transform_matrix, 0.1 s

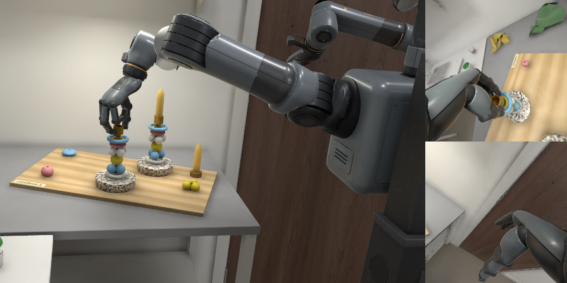R 498 87 1091, 0 0 -100, 100 0 0, 96, tips 17 -13 122, 29 106 123, 6 107 125, -18 107 121. L 407 599 981, 9 -18 -98, 52 -83 20, 23, tips 17 -27 124, 25 -66 125, 6 -67 125, -13 -40 67. Base. Camera -884 686 1382, 92 -25 -31, -22 -97 11
right matrix: 0.000 1.000 -0.001 0.498 1.000 0.000 0.000 0.087 0.000 -0.001 -1.000 1.091; gripper: 0.096; thumb: 0.017 -0.013 0.122; index: 0.029 0.106 0.123; middle: 0.006 0.107 0.125; ring: -0.018 0.107 0.121
left matrix: 0.848 0.523 0.087 0.407 0.530 -0.829 -0.178 0.599 -0.021 0.197 -0.980 0.981; gripper: 0.023; thumb: 0.017 -0.027 0.124; index: 0.025 -0.066 0.125; middle: 0.006 -0.067 0.125; ring: -0.013 -0.040 0.067
base: 0.000 0.000 0.000

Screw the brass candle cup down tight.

right matrix: 0.000 1.000 0.000 0.498 1.000 0.000 0.000 0.086 0.000 0.000 -1.000 1.091
left matrix: 0.974 0.223 0.031 0.408 0.225 -0.953 -0.202 0.598 -0.016 0.204 -0.979 0.979; gripper: 0.007; thumb: 0.017 -0.028 0.123; index: 0.025 -0.064 0.125; middle: 0.006 -0.066 0.124; ring: -0.013 -0.041 0.066
